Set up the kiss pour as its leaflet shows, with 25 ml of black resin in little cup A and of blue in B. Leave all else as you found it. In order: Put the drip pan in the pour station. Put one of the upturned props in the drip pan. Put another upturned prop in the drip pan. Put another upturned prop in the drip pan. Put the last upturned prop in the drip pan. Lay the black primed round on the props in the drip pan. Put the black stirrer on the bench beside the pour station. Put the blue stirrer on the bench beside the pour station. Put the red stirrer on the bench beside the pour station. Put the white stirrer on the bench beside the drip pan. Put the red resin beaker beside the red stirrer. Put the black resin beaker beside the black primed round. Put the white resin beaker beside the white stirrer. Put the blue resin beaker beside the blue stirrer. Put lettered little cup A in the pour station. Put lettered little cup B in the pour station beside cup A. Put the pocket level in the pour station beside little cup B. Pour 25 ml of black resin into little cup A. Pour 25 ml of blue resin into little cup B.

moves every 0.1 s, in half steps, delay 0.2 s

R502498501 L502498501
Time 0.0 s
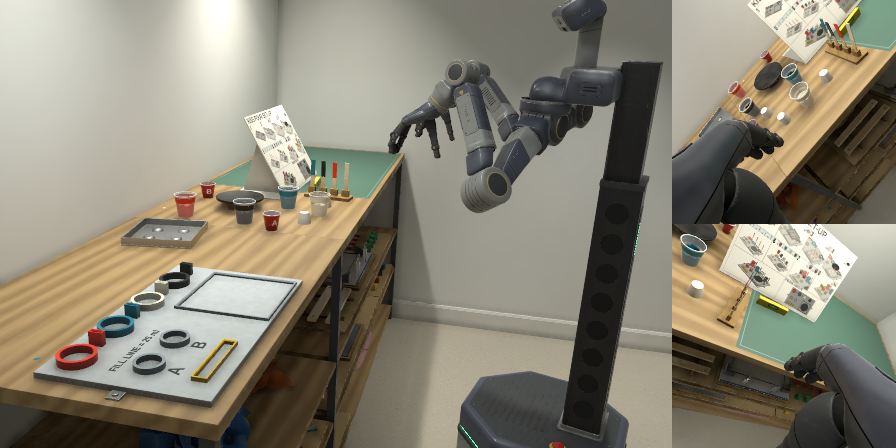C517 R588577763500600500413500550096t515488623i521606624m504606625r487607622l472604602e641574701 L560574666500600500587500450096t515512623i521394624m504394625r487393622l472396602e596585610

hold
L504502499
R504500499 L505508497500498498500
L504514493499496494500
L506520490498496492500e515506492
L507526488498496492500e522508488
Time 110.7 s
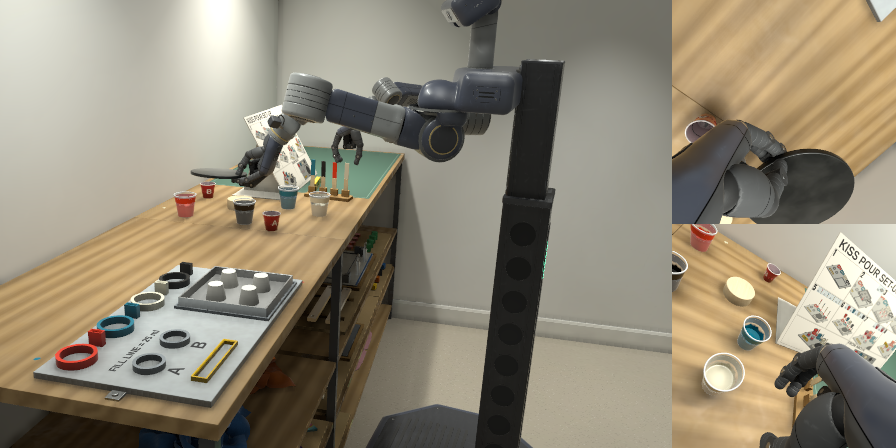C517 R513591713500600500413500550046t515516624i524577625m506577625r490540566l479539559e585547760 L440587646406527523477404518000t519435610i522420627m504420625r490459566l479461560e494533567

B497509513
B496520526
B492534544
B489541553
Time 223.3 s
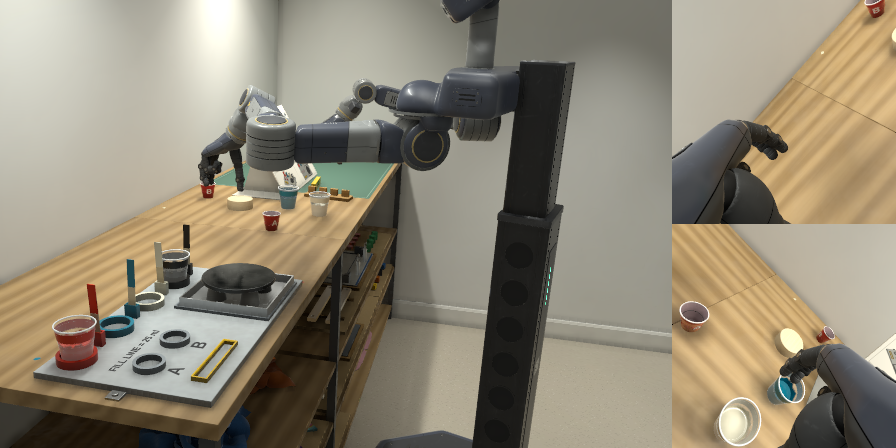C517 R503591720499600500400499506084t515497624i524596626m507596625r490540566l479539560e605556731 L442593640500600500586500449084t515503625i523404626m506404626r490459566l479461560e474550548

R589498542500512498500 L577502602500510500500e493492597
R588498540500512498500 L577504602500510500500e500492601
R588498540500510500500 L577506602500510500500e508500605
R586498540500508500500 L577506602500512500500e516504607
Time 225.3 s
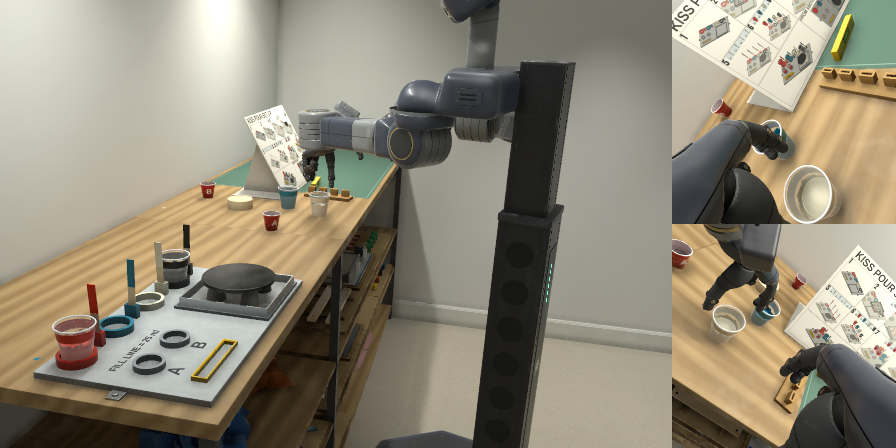C517 R540592738500600500402500519084t515497624i524596626m507596625r490540566l479539560e639562719 L496608717500600500565500424081t515502625i523406626m506406626r490459566l479461560e495555619

L501536496t500497500i500504500m500505500
L500534498t500497500i500504500m500505500
L501532498t500497500i501504500m500505500
L501520498t500497500i501504500m500505500
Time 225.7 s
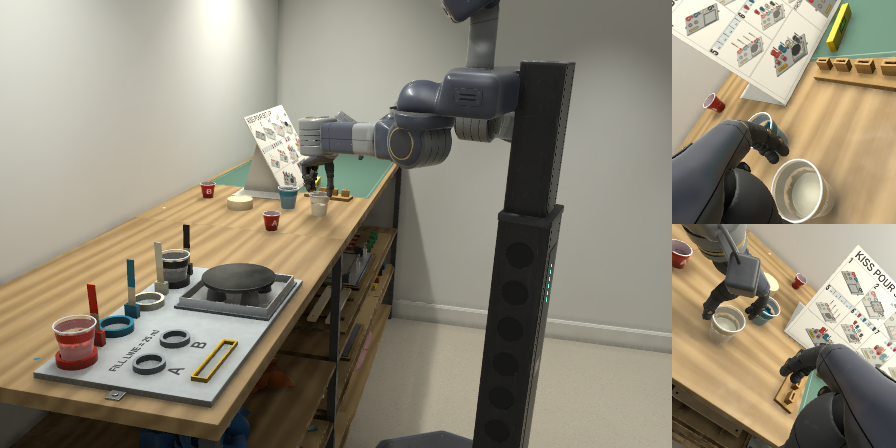C517 R540592738500600500402500519084t515497624i524596626m507596625r490540566l479539560e639562719 L496616717500600500565500424071t515497625i523411625m506412626r490459566l479461560e496560619

Lt500497500i500504500m500505500
Lt500497500i500505500m500505500
Lt500497500i500505500m500505500
Lt500497500i500505500m500505500
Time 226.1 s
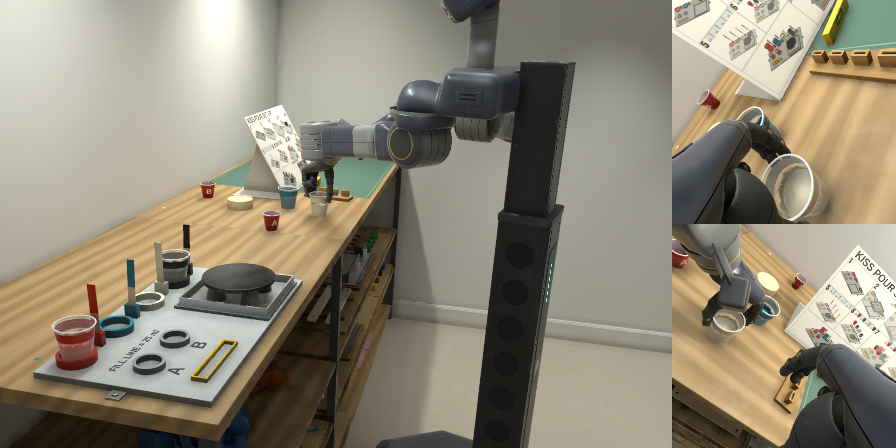C517 R540592738500600500402500519084t515497624i524596626m507596625r490540566l479539560e639562719 L496619717500600500565500424063t515494625i524415625m506417626r490459566l479461560e497561619

Lt500496500i500505500m500505500
Li500505500m500506500
Lt500501500i500505500m500500499
R499498496 Lt500498500i500501500m500502499
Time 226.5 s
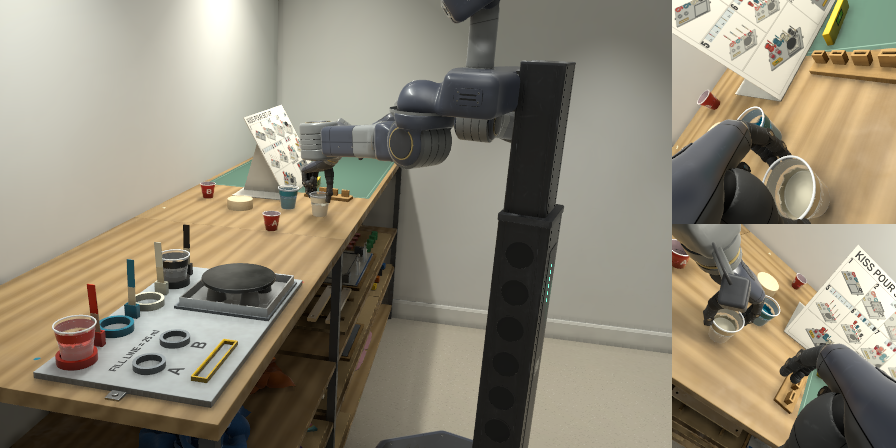C517 R540592738500600500402500519084t515497624i524596626m507596625r490540566l479539560e639562719 L496619717500600500565500424055t515492625i524421626m506422626r490459566l479461560e496561619

R480498495 Lt500492500i500501500m500503499r500500499l500499498
R453498495 L501496496t501487499i499503499m500506499r500500497l501500497
R428498493500502500500 L496484484t501487499i499504499l501499497
R409498492e421480540 L488468470t501487499i499507499m500508498r500500497l501499497e473478476
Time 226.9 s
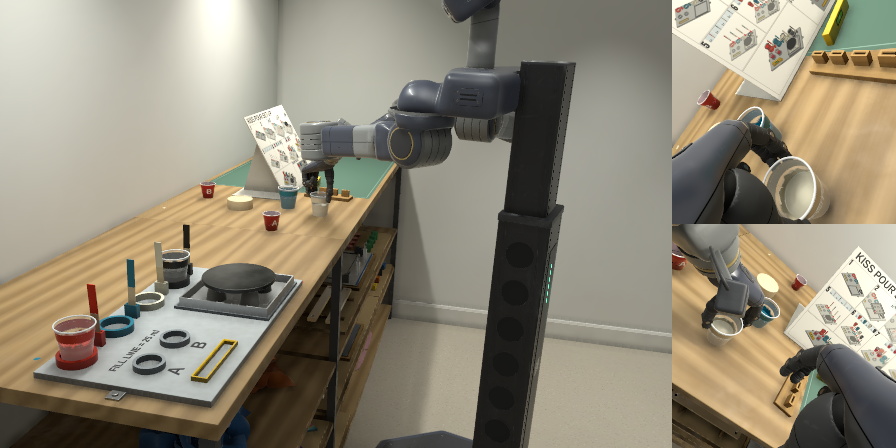C517 R535592738500600499402500519084t515497624i524596626m507596625r490540566l479539560e634561721 L497619717500600500565500424053t515491625i524422626m506423625r490459565l479461558e496561619

R401498490502502500500e415476538 L480456445t500489499r500500497
R400498488e407482531 L475450418l500500498
R400496488e403488524 L472450404t500489499r500500497l500500498
R403496489500502502500e403490516 L469454402
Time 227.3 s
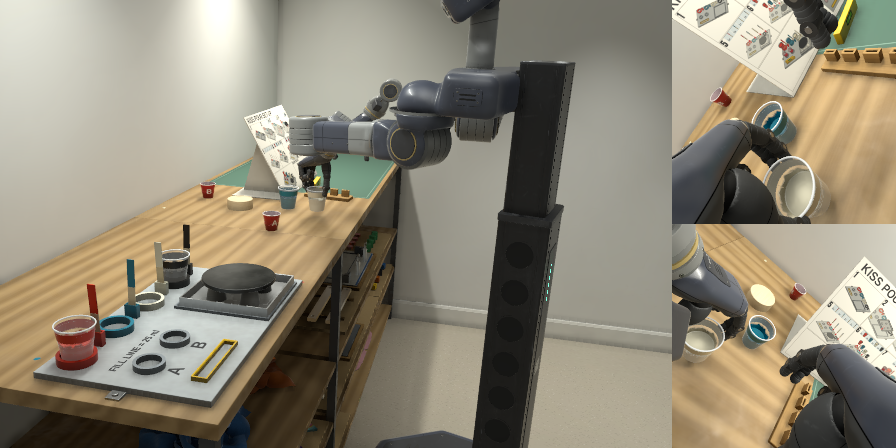C517 R517592737501600500402501520084t515497624i524596626m507596625r490540566l479539560e621557728 L493612708500600500565500424051t515490624i523424625m506424625r490459561l479460556e490557613

R403498491e405490509 L469456402t500488499m500506499r500499497l500499498
R403500491502502501500e400490502 L469458402
R401498492502502501500e402490496 L469460401
R403496491500502502500e404490489 L467460399r500499498l500499498
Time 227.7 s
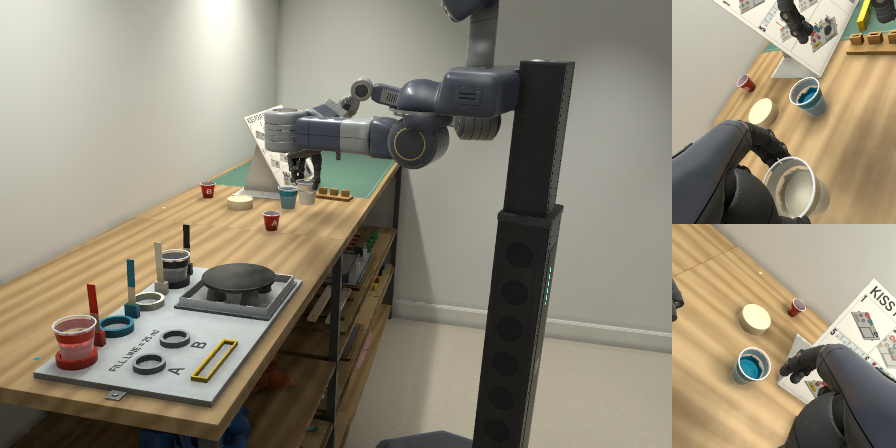C517 R495592735501600500402501521084t515497624i524596626m507596625r490540566l479539560e600554732 L486603687500600501565501424050t515490624i523424625m506424625r490459559l479459553e478552594

R416498492 L467462399
R434498492 L467462399
R462498495 L467464399
L467466401e505494398
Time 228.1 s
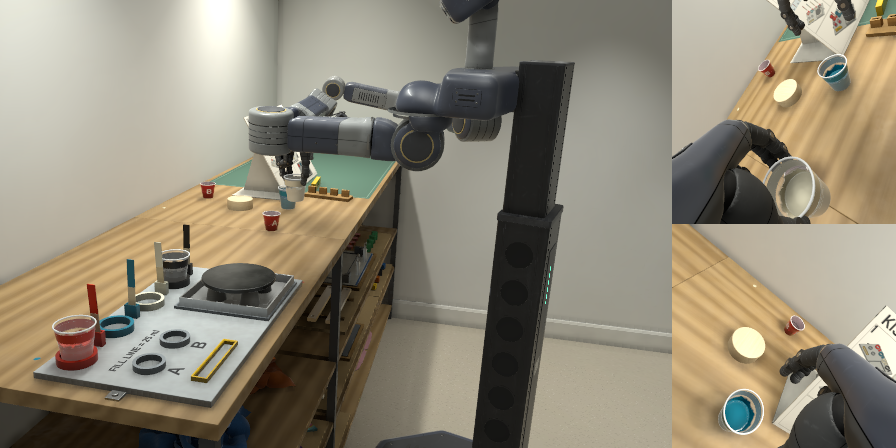C517 R473592734500600500403501522084t515497624i524596626m507596625r490540566l479539560e576552729 L478593663500600500566500424050t515490624i523424625m506424625r490458556l478458551e472549567

L467466401e515488393
R503498497e496500499 L467468401
L465470400
L463470400
